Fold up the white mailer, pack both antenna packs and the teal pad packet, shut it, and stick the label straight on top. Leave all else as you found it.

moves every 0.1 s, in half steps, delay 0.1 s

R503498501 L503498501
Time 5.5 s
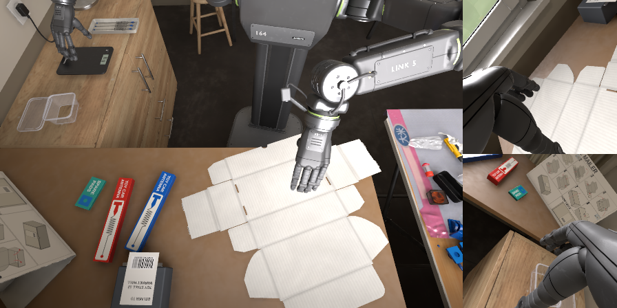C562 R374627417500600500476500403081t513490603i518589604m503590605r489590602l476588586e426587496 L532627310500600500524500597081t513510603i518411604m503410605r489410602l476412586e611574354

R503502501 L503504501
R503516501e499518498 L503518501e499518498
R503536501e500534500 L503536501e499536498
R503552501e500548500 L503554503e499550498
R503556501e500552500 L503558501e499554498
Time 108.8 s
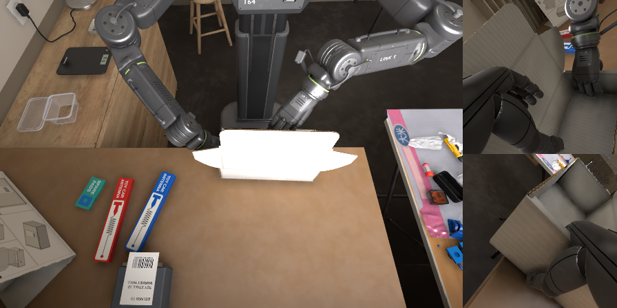C562 R485677344500600499600500502006t512530603i518548604m504549604r490550602l477547592e423599393 L525632344481598504566510574054t513493605i517425606m504427605r490427602l477426592e618600387

L487404490502454514500t500493500i500501500m500503500r500503500l500502500
L487404486502454514500t501480497i500508500m500506499r500503500l500502500e480460478
L486408482502454514500t500496500i500503500m500504500r500504500l500505500e474456476
L483420466504454514500m500504500r500505500e467444473
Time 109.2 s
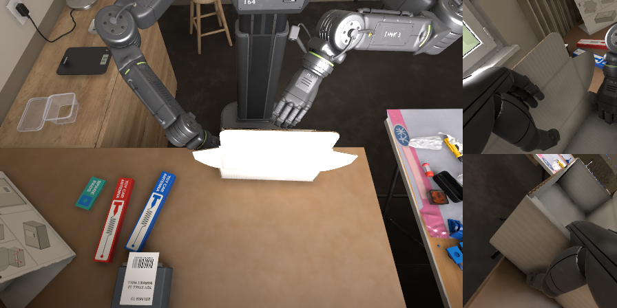C562 R485677344500600499600500502006t512530603i518548604m504549604r490550602l477547592e423599393 L522616342472596499542513590036t513480603i517430606m504433605r490431602l477430592e616595385

L482432449503454512500t499505501i500505499m500504500r500505500l500504500e460434472
L481454430502456510500m500503500e458432472
L479472422499460509500t500497500i500505500m500504500r500504500l500504500e455448476
L482504432499468507500i500504500e459476481
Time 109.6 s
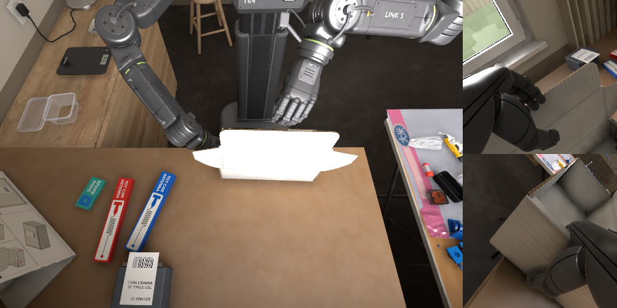C562 R485677344500600499600500502006t512530603i518548604m504549604r490550602l477547592e423598393 L519605333467594493516513598035t513484604i517436605m504437605r490437602l477435591e610585380

L484532448500478504500t500496500i500504500m500504500r500505500l500505500
L487560469t500497500i500505500r500503500l500503500
L488570481t500496500i500502500m500501500
L492556491t501485496i500507498m500504499
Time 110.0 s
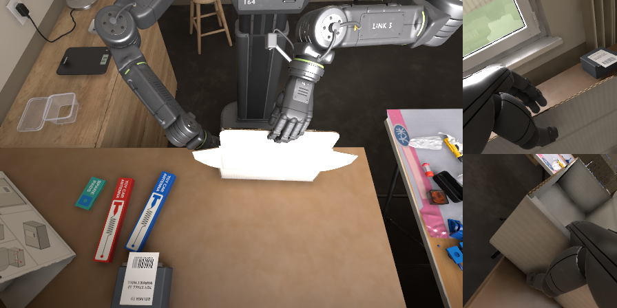C562 R485677344500600499600500502006t512530603i518548604m504549604r490550602l477547592e423599393 L516610324465593489504513599027t513480604i517441605m504441605r490441602l477440591e604583377

Lt500498500i500501500m500501500
L500510500498500501500t501490497i500506499m500504499
Lt499504502i500499501m500501501r500503500l500503500
Lt499501502i500502501m500504501r500505500l500505500
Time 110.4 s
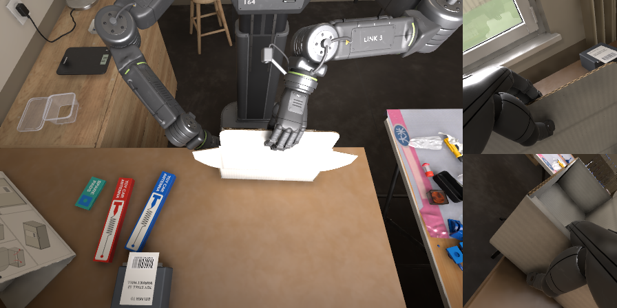C562 R485677344500600499600500502006t512530603i518548604m504549604r490550602l477547592e423599393 L515615323465593488504514599014t514471603i517445604m504444604r490442602l477440591e603587377

Lt499502502i500502501r500505500l500505500
Lt500497500i500504500m500505500r500505500l500505500
Lt500495500i500505500m500506500r500505500l500505500
Lt500495500i500505500m500505500r500505500l500505500
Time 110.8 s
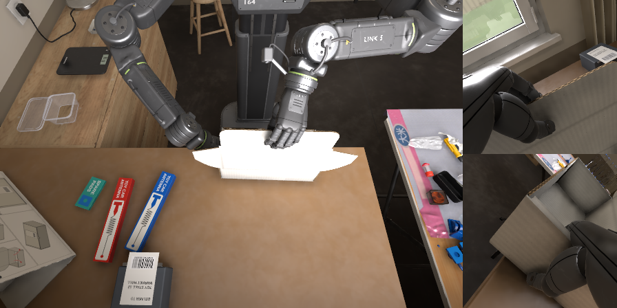C562 R485677344500600499600500502006t512530603i518548604m504549604r490550602l477547592e423599393 L515615324465593488504514599011t513472604i517448605m504449605r490448602l476446592e603587377

Lt500496500i500505500m500505500r500505500l501505500
Lt500495500i500505500m500506500r500505500l501505500
Lt500495500i500505500m500505500r500505500l500505500
Lt500499500i500505500m500501499r500505500l500505500
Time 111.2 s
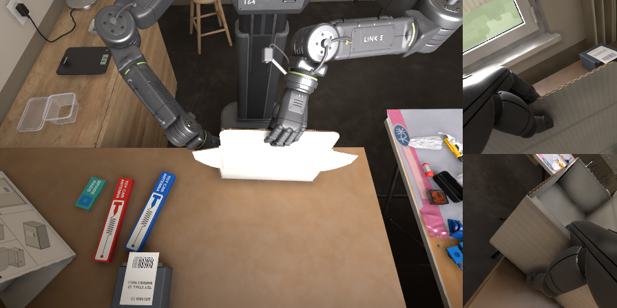C562 R485677344500600499600500502006t512530603i518548604m504549604r490550602l477547592e423599393 L515615324465593488504514599001t513468605i517454606m504455606r490454602l477453592e603587377

L500502500t501486494i500507497m500504497r500505500l500505500
Lt504472485i499513493m500507495r500504498
L500502500497500499500t506463477i499517490m500510495r501506497l501502499
L501502502485500500500r501506497l502503499
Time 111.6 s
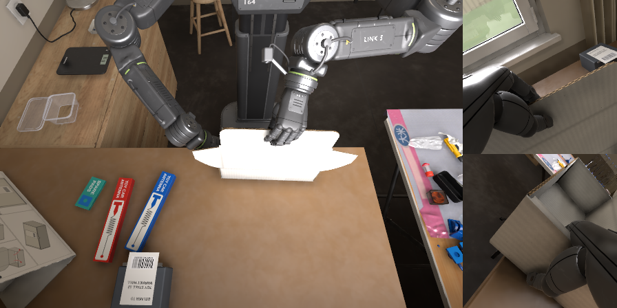C562 R485677344500600499600500502006t512530603i518548604m504549604r490550602l477547592e423599393 L515616324465593488504514599000t513466604i517456605m503456605r489457603l476456592e603587377

L501504506472498501500t505465478
L503504512461498501500
L502506514455498502500i500518491
L501508513453498503500m503510495e513530510
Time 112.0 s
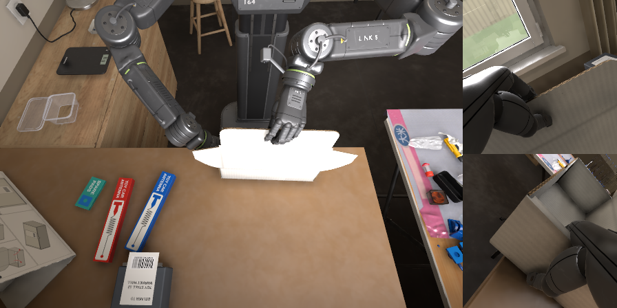C562 R485677344500600499600500502006t512531603i518548604m504549604r490550602l477547592e423599393 L515616324465590473504530595000t513465604i516456605m501457605r489457603l476456592e605589378

L501508513454498505500
L501510513456498504500
L501510513455498502500
L501512513453498503500
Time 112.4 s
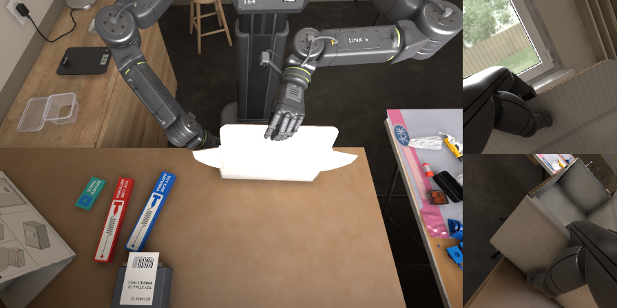C562 R485677344500600499600500502006t512531603i518548604m504549604r490550602l477547592e423599393 L515616326464579451505554584000t513466604i517456605m501457605r489458602l476456592e607594380

L501514513451498503500
L501516513452496505500e497550512
L502518514452496505500t503466479l501503499
L502518514452496505500e493560518
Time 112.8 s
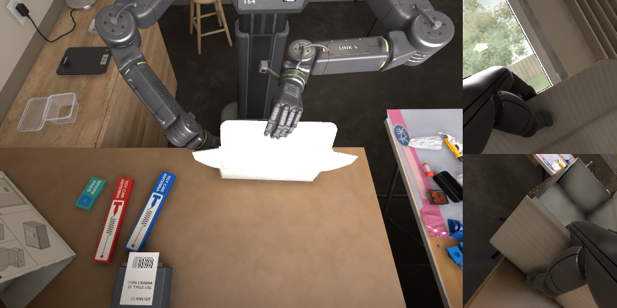C562 R485677344500600499600500502006t512531603i518548604m504549604r490550602l477547592e423599393 L515617328463564432505574567000t513466604i517456605m501457605r489458602l476456592e608602382

L502520514452498505500e494574527
L500522515452498505500e492582532
L501528517454498505500e490584537
L502534519457496506500e486580539
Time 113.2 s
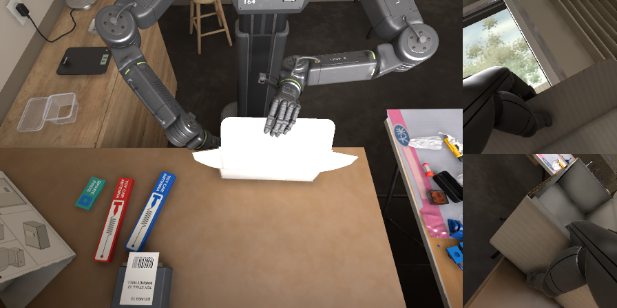C562 R485677344500600499600500502006t512531603i518548604m504549604r490550602l477547592e423599393 L515619331462543418504589545000t513465604i517455605m501457605r489458602l476456592e608611386

L502540519459498507500e485576541
L501544517465498504500e482570540
L500550511471498504500t503468480i499519490m503511494r502507497l501504498e482564538
L501552506477500503500e480550530
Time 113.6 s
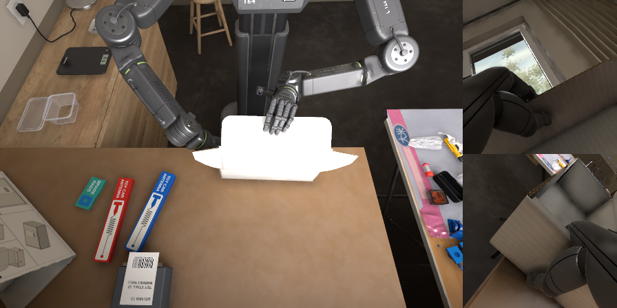C562 R485677344500600499600500502006t512531603i518548604m504549604r490550602l477547592e423599392 L516623334462522410502597523000t512464604i517455605m501456606r489456603l476455592e606623392

L501550502484500503500e482542525
L502538499490500502500e486528519
L501526497i498516492m503513493r501508496l501503499
hold
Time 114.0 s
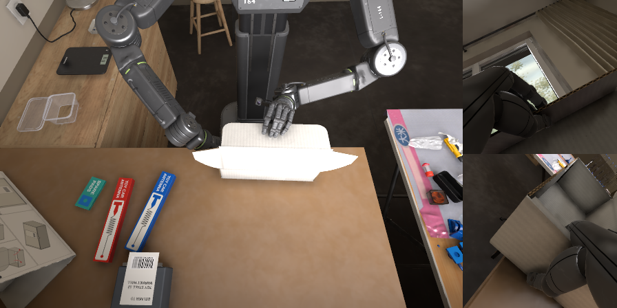C562 R485677344500600499600500502006t512531603i518548604m504549604r490550602l477547592e423599392 L516628335463512408502599512000t512466604i518457605m501454606r490455603l476456592e604630396

Lt502473486i498512494m501511494r501507497l500502499
L500504496510502502500t500491497i500505498m496504498r500503499l500501500
L500496496514500503500t500501500i501500500m495499500r501500500l500499500
L502488495518500501500t501502500i503499500m498499500r501499500l500499500
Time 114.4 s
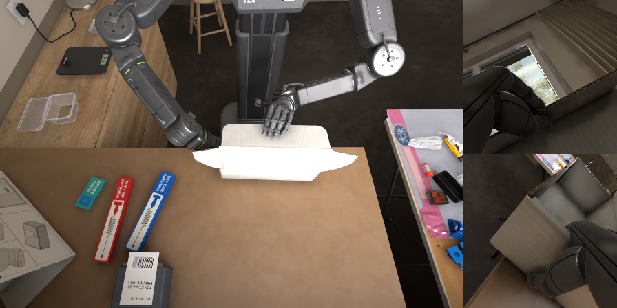C562 R485677344500600499600500502006t512531603i518548604m504549604r490550602l477547592e423599392 L515629335463513408501599513000t511467604i516455605m503453606r489453604l475455592e603631397

L501482497518500501500t501500500i501500500m499500500r500501500
L501478497518502501500t501500500m500500499r500500499l500499500
L502476499518500501500t500503500i500498500m500497500r500498500l501499499
L502472499522500499500t500508500i500491499m500491499r500491499l500488499
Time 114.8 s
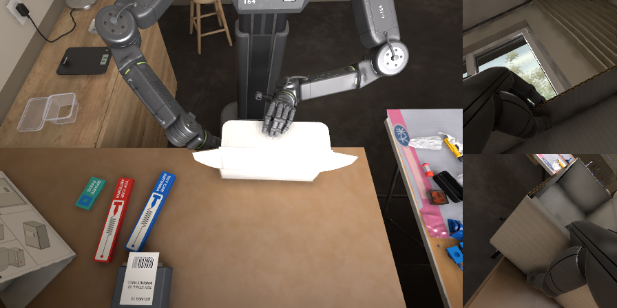C562 R485677344500600499600500502006t512531603i518548604m504549604r490550602l477547592e423599393 L516626334462522410501597523003t512468604i518453606m501452606r489452603l476453592e605630397

L502464506526500500500t500502500i500496499m501497499r500496499l500493499
L516456522530500500500t501506500i499492499m501496500r500494499l500490499
L531450541530500500500t501503500m501499500r500498500l501497500e541470500
L550450561528500499500t501509500i499492500m501493500r500493500l500493501e558470512
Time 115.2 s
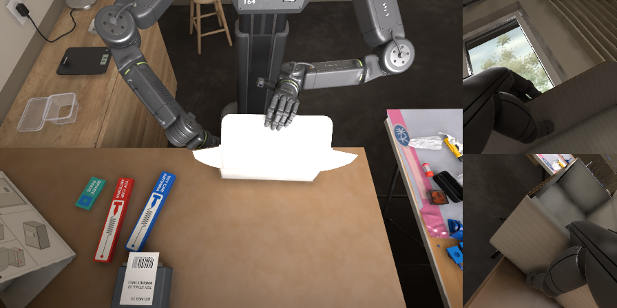C562 R485677344500600499600500502006t512531603i518548604m504549604r490550602l477547592e423599393 L517620336463535414501593538016t512474604i518445605m502446605r489445602l476443591e608628396

L560452570523502499500t500510500i500493501m501491500r500492500l500492501e561484530
L547466554517500499500e546496530
L526482530e524502520
L508494509502500499500e508502508
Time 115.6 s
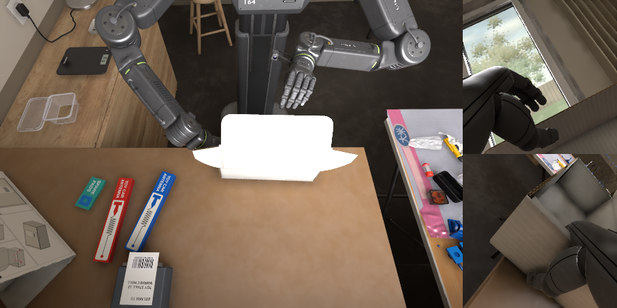C562 R485677344500600499600500502006t512530603i518548604m504549604r490550602l477547592e423599393 L526613346463546420502587549034t512483604i518437605m503437605r489437602l477435592e617624400

hold
hold
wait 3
L501502497
hold
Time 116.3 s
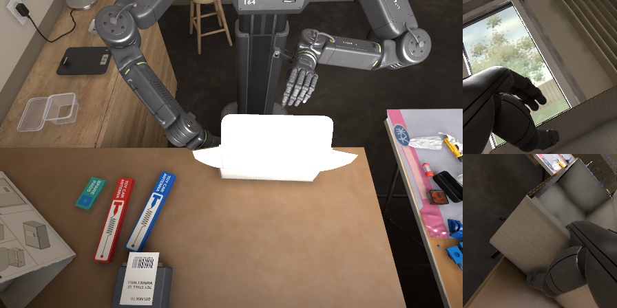C562 R485677344500600499600500502006t512530603i518548604m504549604r490550602l477547592e423599393 L526613347463547420502587550035t512484604i518437606m503437605r489437602l477434592e618625401

hold
hold
R499508503t502512495i499494498r500499500 L515500500508506488500t500501500i500499500m500499500r500499500l500499500
R501500502t503522491i499489496m500497499r500498499 L529502501516510476500t500502500i500498500m500498500r500498500l500498500
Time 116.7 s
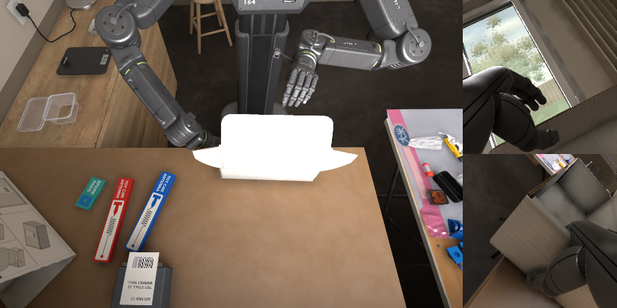C562 R485677344500600499600500502006t512531603i518548604m504549604r490550602l477547592e423599393 L526613347463547420502587550035t512484604i518437606m503437605r489437602l477434592e618625401

R506498493503498501500t504527486i499485494m500495497r500497499l500499500 L539500500522516465500t500502500r500498500
R510500483500496500500m500494497 L543500503523516462500t500502500i500498500m500498500r500498500
R511500484t504527486i500483493m500493497l501498499 L544498505523518462500t500502500i500498500r500498500l500499500
L544500505523518462500t500502500i500498500m500498500r500498500l500498500
